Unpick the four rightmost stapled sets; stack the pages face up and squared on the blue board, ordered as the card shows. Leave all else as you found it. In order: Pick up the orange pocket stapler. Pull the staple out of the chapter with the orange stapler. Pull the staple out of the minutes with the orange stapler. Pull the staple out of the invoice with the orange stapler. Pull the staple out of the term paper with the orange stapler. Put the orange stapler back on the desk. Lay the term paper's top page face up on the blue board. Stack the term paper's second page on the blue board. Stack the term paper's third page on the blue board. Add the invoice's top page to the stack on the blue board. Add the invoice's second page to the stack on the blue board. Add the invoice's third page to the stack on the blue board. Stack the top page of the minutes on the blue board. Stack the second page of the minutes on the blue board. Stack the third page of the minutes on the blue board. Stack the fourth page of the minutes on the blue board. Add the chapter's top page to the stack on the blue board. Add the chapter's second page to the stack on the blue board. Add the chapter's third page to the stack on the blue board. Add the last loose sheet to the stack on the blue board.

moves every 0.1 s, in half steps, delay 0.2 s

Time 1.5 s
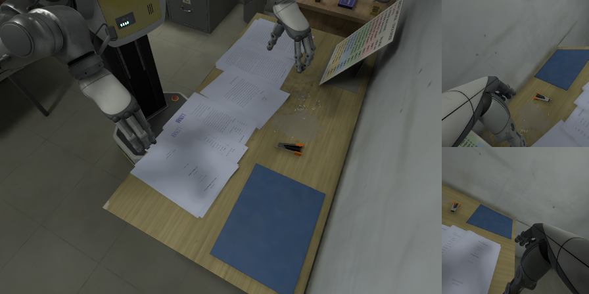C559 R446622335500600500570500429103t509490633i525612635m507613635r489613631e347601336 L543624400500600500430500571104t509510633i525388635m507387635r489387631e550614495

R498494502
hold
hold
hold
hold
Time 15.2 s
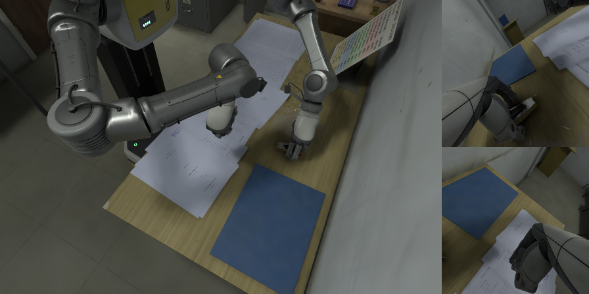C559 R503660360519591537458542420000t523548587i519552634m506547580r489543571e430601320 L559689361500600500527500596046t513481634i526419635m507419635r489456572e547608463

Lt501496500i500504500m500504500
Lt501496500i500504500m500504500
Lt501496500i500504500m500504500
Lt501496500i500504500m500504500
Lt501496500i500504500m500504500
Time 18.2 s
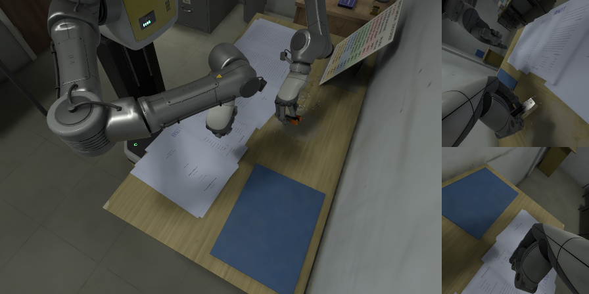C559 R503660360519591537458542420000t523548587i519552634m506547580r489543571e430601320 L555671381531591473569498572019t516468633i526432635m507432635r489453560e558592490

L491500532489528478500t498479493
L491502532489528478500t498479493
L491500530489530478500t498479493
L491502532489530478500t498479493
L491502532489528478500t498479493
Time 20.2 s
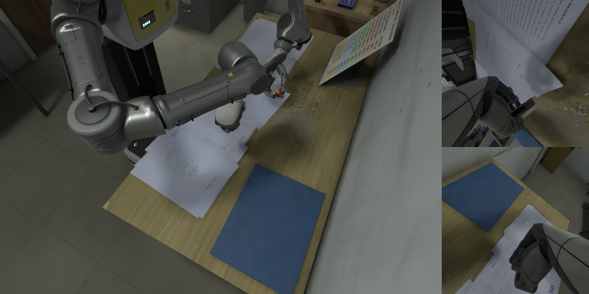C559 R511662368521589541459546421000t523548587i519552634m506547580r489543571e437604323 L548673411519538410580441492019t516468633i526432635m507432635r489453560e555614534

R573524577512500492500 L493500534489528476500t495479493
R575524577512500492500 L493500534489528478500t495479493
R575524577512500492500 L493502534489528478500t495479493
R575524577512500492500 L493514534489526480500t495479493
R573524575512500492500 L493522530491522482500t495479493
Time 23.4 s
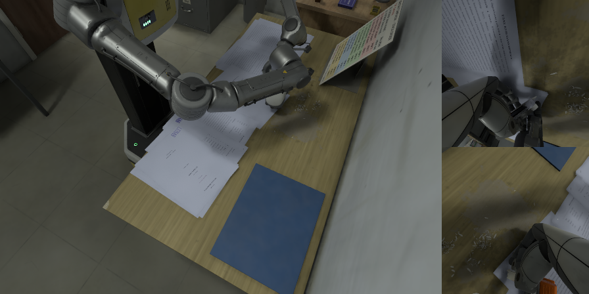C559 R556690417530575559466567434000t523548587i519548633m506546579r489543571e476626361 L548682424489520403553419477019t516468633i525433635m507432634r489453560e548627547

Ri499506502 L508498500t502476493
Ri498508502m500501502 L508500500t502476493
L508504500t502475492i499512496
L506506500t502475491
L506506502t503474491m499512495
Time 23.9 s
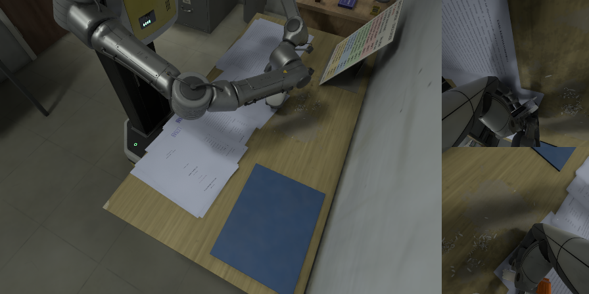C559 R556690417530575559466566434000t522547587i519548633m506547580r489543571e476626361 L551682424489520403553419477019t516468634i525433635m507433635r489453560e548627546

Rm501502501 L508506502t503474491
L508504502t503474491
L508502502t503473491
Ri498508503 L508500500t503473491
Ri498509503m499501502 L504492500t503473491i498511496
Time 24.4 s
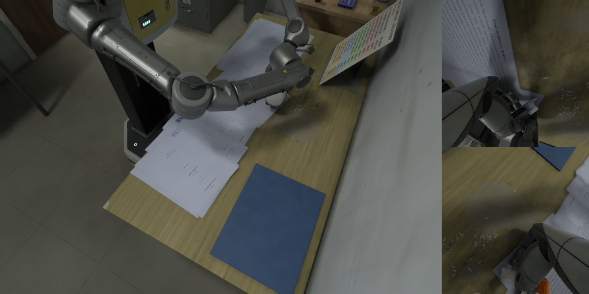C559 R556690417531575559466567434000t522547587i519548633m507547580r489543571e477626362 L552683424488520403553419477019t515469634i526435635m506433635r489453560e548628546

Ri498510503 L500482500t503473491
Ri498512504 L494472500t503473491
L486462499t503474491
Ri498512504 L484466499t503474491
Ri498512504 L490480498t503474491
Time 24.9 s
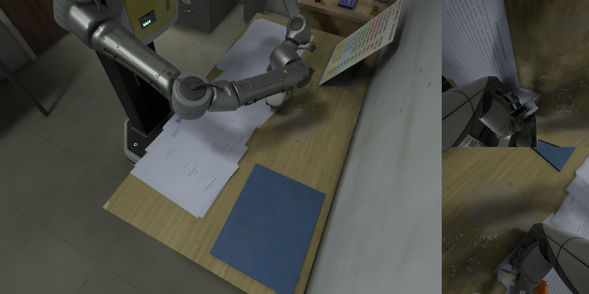C559 R556690417531575559466566434000t522548587i519549633m507547581r489543571e476626361 L553680425489520403553419477019t515468634i526434635m507433635r489453560e548626547

Ri497513504 Lt503474491
Ri497514504 Lt503474491
Rm499501500 Lt503474491
R498498502i498513504 Lt503474491
R500484508 Lt503474491
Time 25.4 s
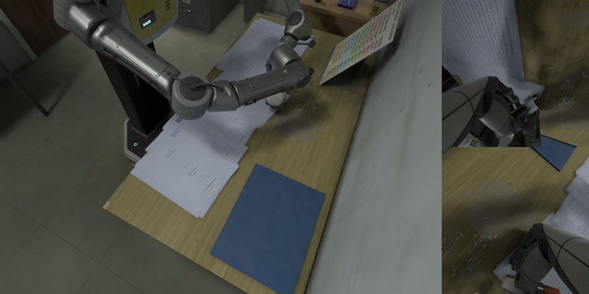C559 R556690417531575559466567434000t522548587i519549634m507547581r489543571e476626361 L551676424489520403553419477019t515468634i526434635m507433635r489453560e548623547

R502470510i497514503 Lt503474491
R500462506i498510502m501499500e506490504 Lt503474491
R485462487i500502500m501499499 L483498487t503474491
R460472456i501494498 L459498464500496500500t503474491
R443480428i501493498 L440496444500494500500t503474491
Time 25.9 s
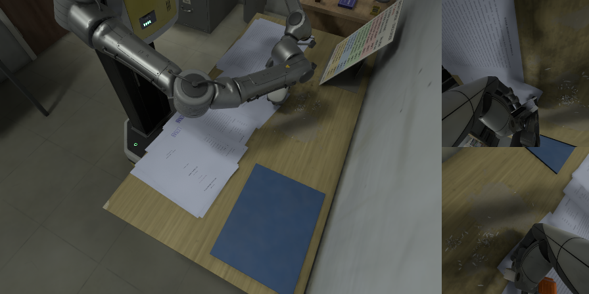C559 R557685419530575559466567434000t523548587i517560637m506548581r489543571e477624362 L551676424489520403554419477019t515468634i526434635m507433635r489453560e548623547

R437486418502496500500 L436496438500494500500t503474491
R437492420502494500500 L436498440500494500500t503474491
R437498422500490502500 L436498444502494500500t503474491
R437500424500488502500 L438496444502494500500t503474491
R437500422500488502500 L436496442500494500500t503474491e521484427
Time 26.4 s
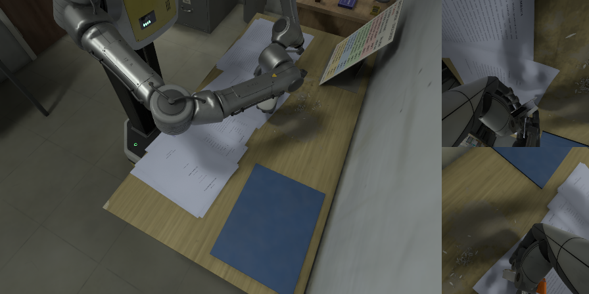C559 R544680402530574560468567433000t522548587i519550634m507547580r489543571e464623345 L538676411493520402555419480019t515468634i526434635m507433635r489453560e552625538

R437502422500490500500 L436498440500494500500t503474491e519484421
R437502422500490500500 L436498440t503474491
R450502440500490502500 L436498442502496500500t503474491
R475500471 L436498442502494500500t503474491
R494500494 L450496456500494500500t503474491
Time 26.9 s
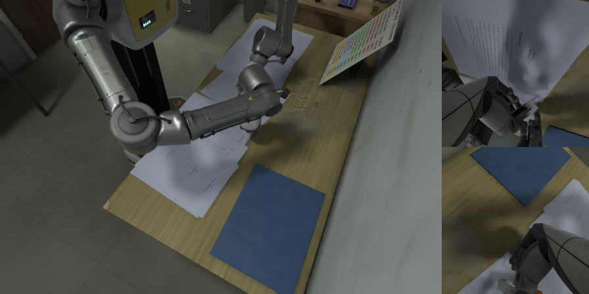C559 R528681382524574562474567430000t522548587i519550634m507547580r489543571e446621330 L522676396498520402556419483019t515468634i526434635m507433635r489453560e557621519

R500498502500500500500 L475498481t503474491
Lt503474491
Lt503474491
Lt503474491
Lt503474491
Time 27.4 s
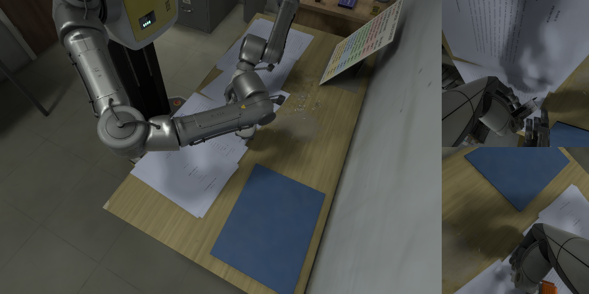C559 R525681378522574563475567430000t522548587i519550634m507547580r489543571e442620328 L513676387502520402556419485019t515468634i525434635m507433635r489453560e557619505

Lt503474491
L496498502t503474491
Lt503474491
Lt503474491
Lt503474491
Lt503474491
R498502502 L498500502t503474491
R496516512 L502506502500500502500t503474491
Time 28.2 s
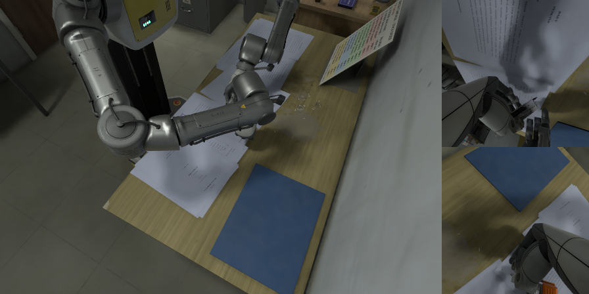C559 R525681378522574563475567430000t522548587i519550634m507547580r489543571e442620328 L512676387502520402556419484019t515468634i525434635m507433635r489453560e557619505

R493528522 L508510502500500504500t503474491
R495528520 L512512502500500506500t503474491
R498522510 L512512502498498506500t503474491
R498524502 L508516502t503474491
R498528500 L506518502t503474491
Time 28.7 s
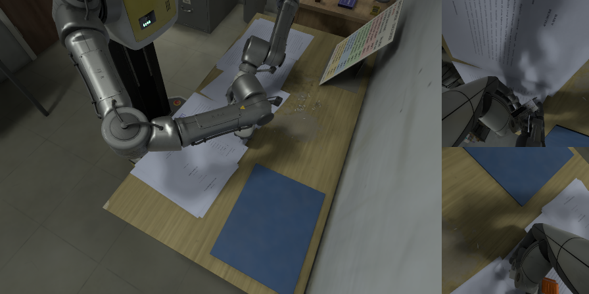C559 R524686382522574563475567430000t522548587i519550634m507547580r489543571e443623330 L515678387501521402559421484019t515468634i525434635m507433635r489453560e557621506

R498518500 L502514502t503474491
R498506500i500502501 L502512504t503474491
Ri500502501 L506506504t503474491
Ri499503501m500501501 L508502502t503474491
Ri499505502m500501502 L508500502t503474491
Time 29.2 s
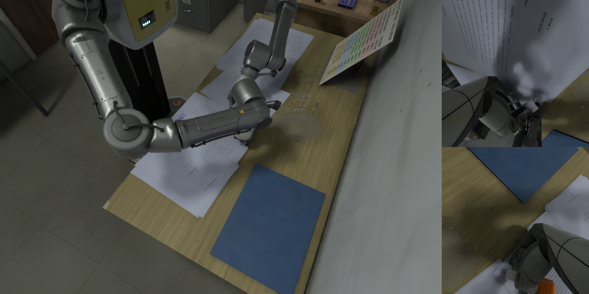C559 R524690382522575563475567430000t522547587i519548633m507546579r489543571e442625330 L516682388501520402560421485019t515469634i525434635m507433635r489453560e556625508

L506502504t503474491
Ri499506502 L506504504t503473491
Ri499507502 L506504504t503474491
R498504502i498509503m499502502 L508506502t503473491
Ri498508503 L508506504t503473491
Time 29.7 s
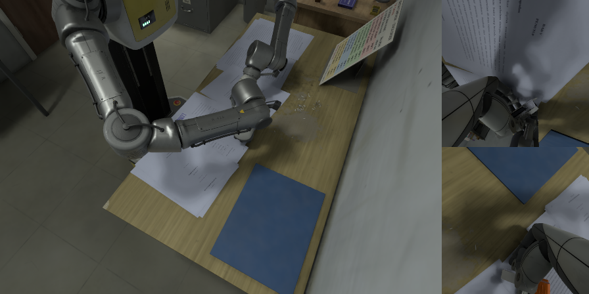C559 R524690381522575563475567430000t522548587i519548633m507546580r489543571e443625330 L518682388501519402559421485019t515469634i525434635m507433635r489453560e555626510

Ri498510503 L508506504t503473491
Ri498510503m500502502 L508502502t503473491
L506500502t503473491
Ri498508503 L504496502t503473491
L502488502t503473491
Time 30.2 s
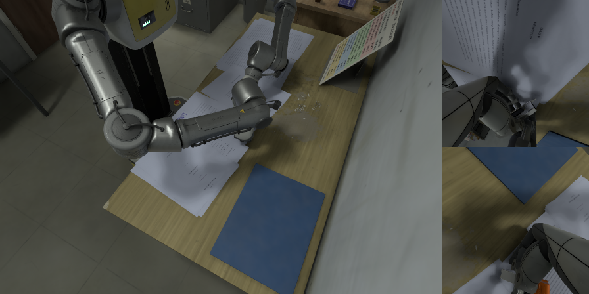C559 R524690382522575563475567430000t522548587i519549633m506547580r489543571e443625330 L520683388501520402560421485018t515469634i525435635m506433635r489453560e555627511

Ri498510503 L500478500t503474491e506484498
Ri498512503 L492466498t503474491i498512496e510472492
Ri498513503 L486460497t503474491e510468490
Ri498512503 L488470498t503475491e506478492
Ri498512503 Lt503475491e502494496
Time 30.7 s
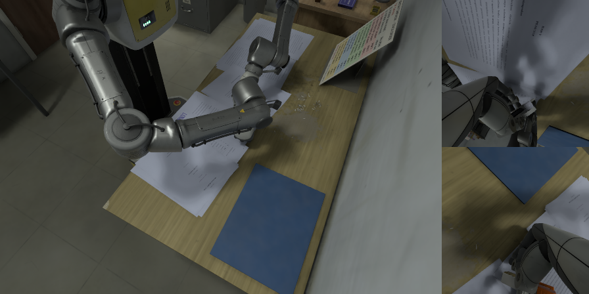C559 R524690382522575563475567430000t522547587i519548633m506547581r489543571e443625330 L519678388502520402560421485018t516467634i525434635m506433635r489453560e556624510

Ri498513503 L496498500t503475491
Lt502475491
R496504502 Lt502475491
R498490506i498514504 Lt502475491
R500476512 Lt502475491
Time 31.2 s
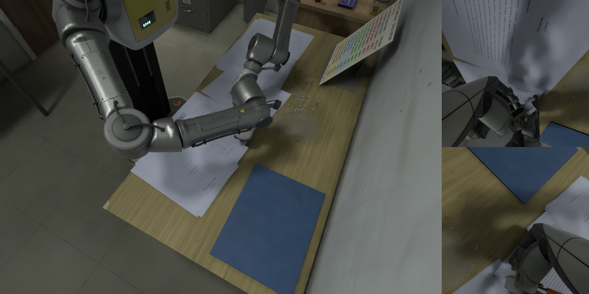C559 R524690382522575563475567430000t522547587i519549633m506548581r489543571e443625330 L518676388502520402560421485017t516467634i525434635m506433635r489453560e557621509

R500464510i498513503m500499499 Lt502475491
R498462498i499506501 L494496496t502475491
R484464461i500495499 L481498475500502500500t502475491
R469472423i501492498 L466500449t502475491
R460486399500502500500 L457500434500502500500t502475491
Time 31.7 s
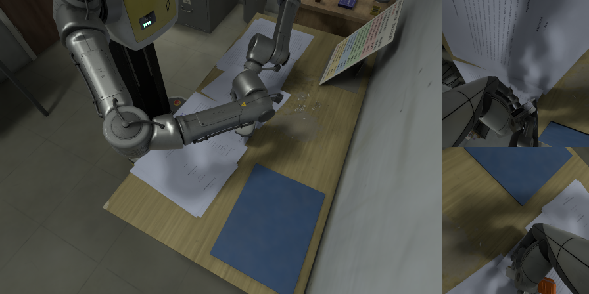C559 R524683382522575563475567430000t523548587i517560637m506547581r489543571e443622330 L518675387501520402560421485017t516467634i525434635m506433635r489453560e557620509

R460496395502504500500i501496499e433494473 L457498432500502500500t502475491m500513495
R460500397500506500500 L459498436500502500500t502475491
R462502405500506500500 L460498438500502500500t502475491
R476500441 L458500438500504500500t502475491
R491500480 L460498444t503475491
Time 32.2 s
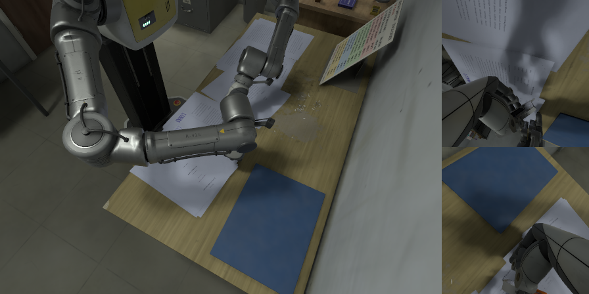C559 R514681356524574562473567431000t523548587i519552635m506547581r489543571e427618322 L508676370499520402560421484018t516467634i525433635m508432635r489453560e555622491

L475498467t503475491
L492498490t503475491
Lt503475491
Lt503475491
Lt503475491
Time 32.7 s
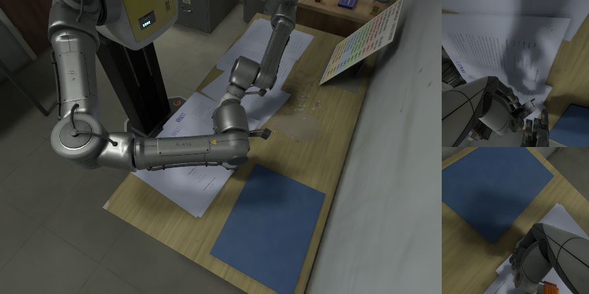C559 R513681351525574562473567431000t523548587i519552635m506547581r489543571e423617320 L501676360498520402560422483018t516467634i525433635m508432635r489453560e551623478

Lt503475491
Lt503475491
R500498504 L500496504t503475491m498514494
Lt503475491
R500498504 Lt503475491
Lt503475491
Lt503475491
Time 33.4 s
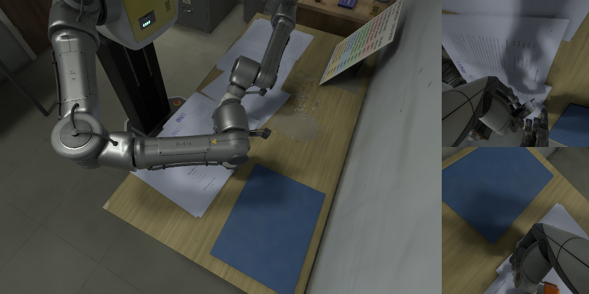C559 R513681351525574562472567431000t523548587i519552635m506547581r489543571e423617320 L502676360498520402560422483018t516467634i525433635m506432635r489453560e551623478

R498506510 L500502504500500498500t503475491
R495522522 L506508504t503475491
R495530524 L512512504500500498500t503475491
R497526514 L512514504500500498500t503475491
R498522506 L510514506500500498500t503475491
R498526502 L508516504500500498500t503475491
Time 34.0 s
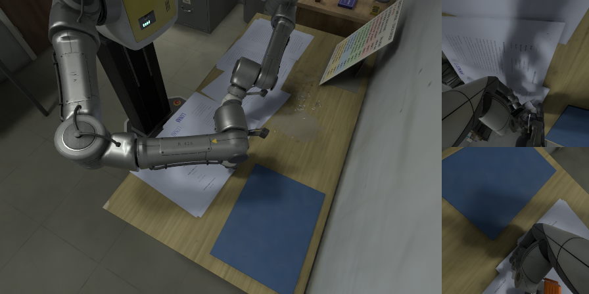C559 R512685354524574562472567431000t523548587i519552635m506547581r489543571e423620321 L503678360498520402559421483018t516467634i525433635m506432635r489453560e551624479

R498522502 L506514504t503475491
R500512502 L504514504t503475491
Ri499503501 L504510504t503475491
L508504502t503475492
Ri499505502 L510500502t503474491
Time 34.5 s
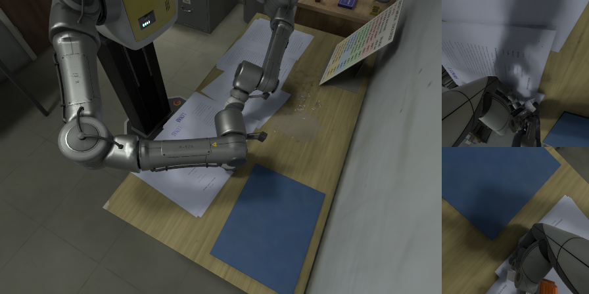C559 R512690354525574562473567431000t522548587i519549633m506546579r489543571e423622322 L505682361498520402558420482018t516467634i525433635m506432635r489453560e550627480

Ri499506502 L510500504t503474491
Rm500502502 L508500504t503473491i498513496
Ri499507502 L508502504t503473491
Ri498508502 L506504504t503473491
Rm500502502 L508506504t503473491
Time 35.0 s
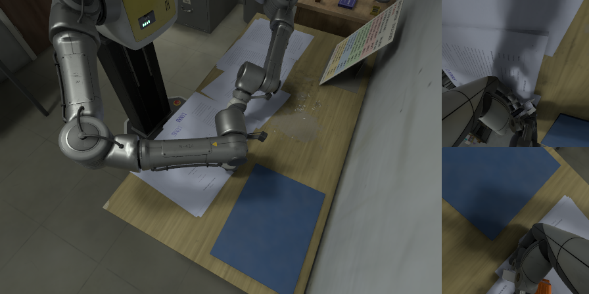C559 R512690354525575562472566431000t522548587i519548633m507546579r489543571e423622322 L507683361498520402558420482018t515468634i525434635m506433635r489453560e550629481

Ri499507502 L508506504t503472491
L508504504t503472490i499513496
Ri498508502m500502503 L508502504t503472490
L508500502t503471490
Rm500503503 L506494502t503471490
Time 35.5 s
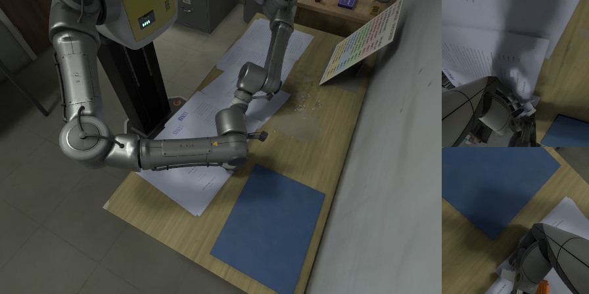C559 R512690354525575562472567431000t522547587i519548633m507546579r489543571e424622322 L508683361497520402558420482019t515469635i525435635m506434635r489453560e550630482

Ri498509503 L500482502t503471490
L494470500t503471490m500513495
Ri498510503 L488462498t503471490e510464488
Ri498511503 L486466499t503471490e508468488
Rm499502502 Lt503472490e502488494
